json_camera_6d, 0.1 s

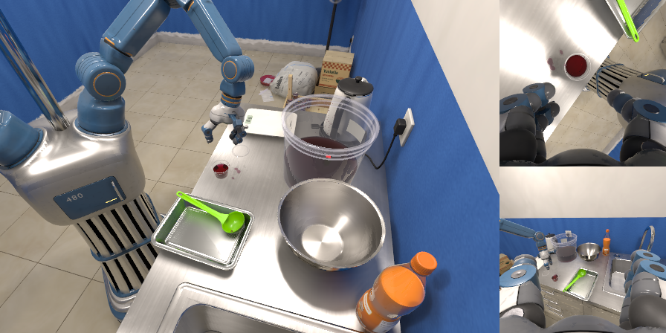R -478 -84 410, 99 -4 11, 10 79 -60, 115, tips 0 -72 116, 15 70 117, -15 70 117. L -87 -95 870, -25 80 55, -86 8 -50, 63, tips 0 43 115, 15 -43 117, -16 -43 117. Camera 701, -2 -70 -72
{"right": {"position": [-0.478, -0.084, 0.410], "rotation": [0.060, -0.609, -0.791, 0.102, 0.792, -0.602], "gripper": 0.115, "thumb": [0.000, -0.072, 0.116], "index": [0.015, 0.070, 0.117], "middle": [-0.015, 0.070, 0.117]}, "left": {"position": [-0.087, -0.095, 0.870], "rotation": [0.439, 0.600, -0.669, -0.863, 0.075, -0.499], "gripper": 0.063, "thumb": [0.000, 0.043, 0.115], "index": [0.015, -0.043, 0.117], "middle": [-0.016, -0.043, 0.117]}}

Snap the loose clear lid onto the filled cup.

{"right": {"position": [-0.478, -0.085, 0.410], "rotation": [0.060, -0.609, -0.791, 0.102, 0.792, -0.602], "gripper": 0.115, "thumb": [0.000, -0.072, 0.116], "index": [0.015, 0.070, 0.117], "middle": [-0.015, 0.070, 0.117]}, "left": {"position": [-0.073, -0.112, 0.888], "rotation": [0.312, 0.637, -0.705, -0.933, 0.066, -0.354], "gripper": 0.056, "thumb": [0.000, 0.038, 0.113], "index": [0.015, -0.038, 0.115], "middle": [-0.015, -0.038, 0.115]}}
